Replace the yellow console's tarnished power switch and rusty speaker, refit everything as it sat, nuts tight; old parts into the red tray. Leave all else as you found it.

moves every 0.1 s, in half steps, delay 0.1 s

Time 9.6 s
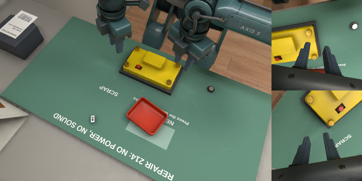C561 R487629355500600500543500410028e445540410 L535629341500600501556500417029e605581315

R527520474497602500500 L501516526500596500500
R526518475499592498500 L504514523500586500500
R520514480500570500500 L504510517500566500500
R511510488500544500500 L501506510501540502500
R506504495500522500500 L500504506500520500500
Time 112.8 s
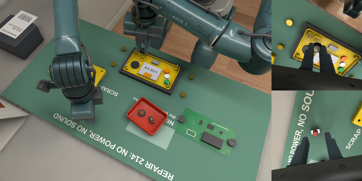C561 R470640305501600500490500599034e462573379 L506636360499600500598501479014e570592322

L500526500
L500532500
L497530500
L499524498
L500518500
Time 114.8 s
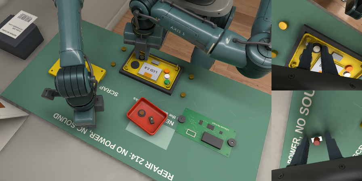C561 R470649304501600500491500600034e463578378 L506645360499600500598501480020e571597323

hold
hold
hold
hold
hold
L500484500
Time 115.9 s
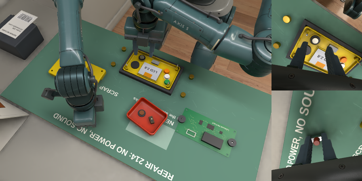C561 R470649304501600500491500600021e463578378 L508637356499600500599501486041e576592320

L557502413500454500500
L562504404500448500500
L565504401502448499500
L564504399502448499500e587494490
L565506401499448498500
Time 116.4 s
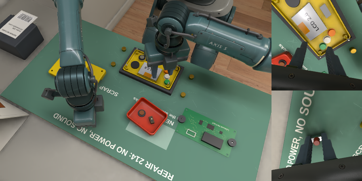C561 R470649304501600500491500600021e463578378 L524637332499600501595501531041e599593315

L565506401499448498500
L564506399500448500500
L562504404500450500500
L559504409499452498500
L554504416499456498500
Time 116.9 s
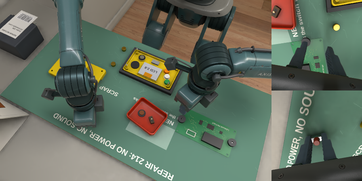C561 R470649304501600500491500600021e463578378 L541638305499600500570500572041e616592317

L543504431499464498500
L535506446500472500500
L522508465498482501500
L513508481497490500500
L506504492499496498500
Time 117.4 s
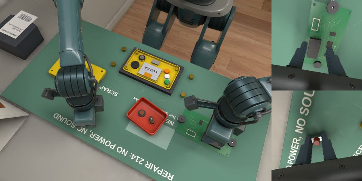C561 R470649304501600500491500600021e463578378 L551640290499600500548501588041e621593318

L502502499
hold
hold
L498512501
L500524500e500502500
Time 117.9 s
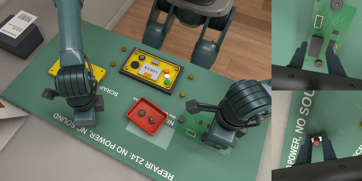C561 R470649304501600500491500600021e463578378 L551640289500600500547500588041e621593318

L500528500
L500520500
L501520502
L501516502
L500508500
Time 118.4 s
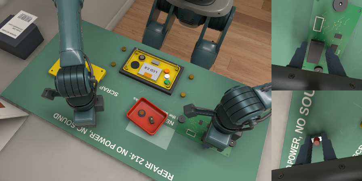C561 R470649304501600500491500600021e463578378 L551647290500600500547500588041e621594318

hold
hold
L500500500500500500460
hold
L500502500
hold
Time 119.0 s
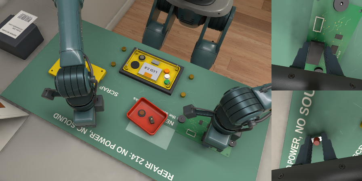C561 R470649304501600500491500600021e463578378 L551647290500600500547500588028e621595318

hold
hold
L500484500
L498466501
L494450505
L485446516
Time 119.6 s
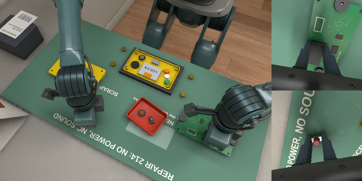C561 R470649304501600500491500600021e463578378 L551644290500600500547500588027e621593318

L466460540
L449478563
L433494582
L426500589e442500492
L421502595
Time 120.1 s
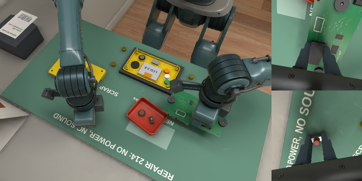C561 R470649304501600500491500600021e463578378 L539635305500600500547501588027e611591316

L421500595
L427502590
L433502582
L444502567
L455502552
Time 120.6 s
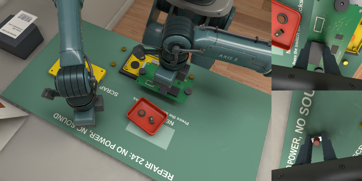C561 R470649304501600500491500600021e463578378 L519636329500600500547500588027e590593316

L472500535
L483500523
L491500511
hold
hold
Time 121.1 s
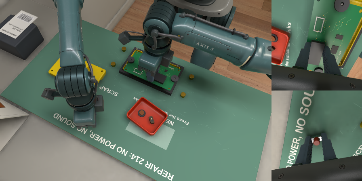C561 R470649304501600500491500600021e463578378 L513636336500600500547500588027e585594318

hold
L502500511
L501502523
L502502530
L504502529
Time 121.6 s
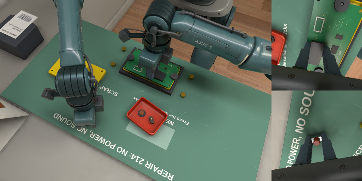C561 R470649304501600500491500600021e463578378 L513637340500600500547500588027e584594318

L503504519
L501508510
L500510503
L500508500
hold
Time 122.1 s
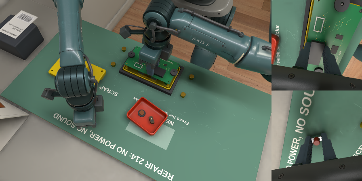C561 R470649304501600500491500600021e463578378 L514638343500600500547500588027e584596318

L500502500
hold
hold
L500506500
L500514500
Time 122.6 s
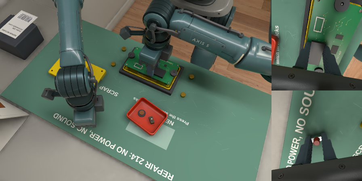C561 R470649304501600500491500600021e463578378 L514639343500600500547500588027e584596318

L500518500e503502500
L500518500
L500512500
L500508500500500500511
L500504500
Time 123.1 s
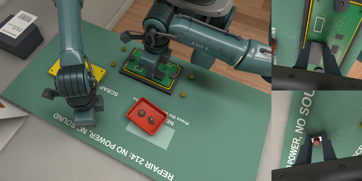C561 R470649304501600500491500600021e463578378 L514643343500600500547500588033e584597318

hold
hold
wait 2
R501484502 L500484500
R503468503 L503468497500494500490
R508454509500494500500 L517464496498468501500
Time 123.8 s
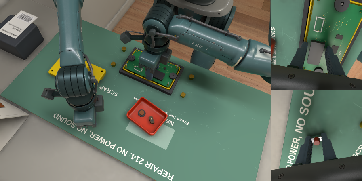C561 R470647304501600500491500600021e462576378 L514641343500600500547500588038e584596318

R516450518500486500500 L536472493500440500500
R531458539500474500500 L550484491500420500500
R547472560500462500500e461454537 L556496488499408498500e557488490
R560488575500450500500e462458539 L556502488500402500500e560478490
R568496584502444499500 L556502488500402500500e563486493
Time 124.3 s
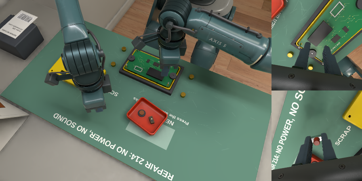C561 R478636315501600499468501595021e453565386 L525636340500600499483501599028e597593316

R571500587502440499500 L559504488500402500500
R571500587500440500500 L559504488500400500500
R567500580500446500500 L559504488500400500500
R559500571502452499500 L558504487500402500500
R548502559502460499500 L556504488500402500500
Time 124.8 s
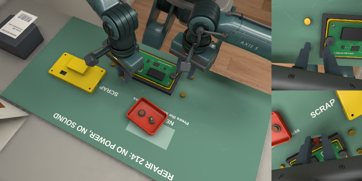C561 R496636337501600499425501566021e448560393 L541637337499600499411500546028e614594317

R538500547502468499500 L556504488500402500500
R525500531500478500500e503488503 L558504487500400500500
R514500519500488500500e503490500 L556504488500402500500e565494517
R508500509 L555508490500408500500e564494521
R503500503500498500500 L547510490500418500500e558494521
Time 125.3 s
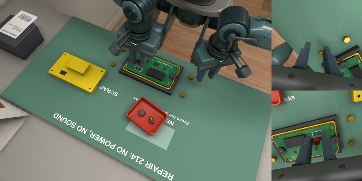C561 R504636347501600500412501548021e448559393 L556638334499600499409499458028e632594321

L533514492500444500500e539500517
L517514496500470500500
R499500498 L507510499500488500500
hold
hold
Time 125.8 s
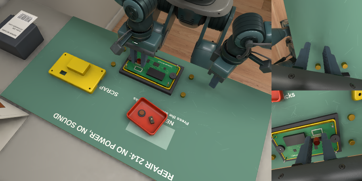C561 R504636347501600500412501547021e448559393 L563641332499600499431499428028e637594324

L498500501502500499500
hold
L500500500500500500500
R500502500
R500516500
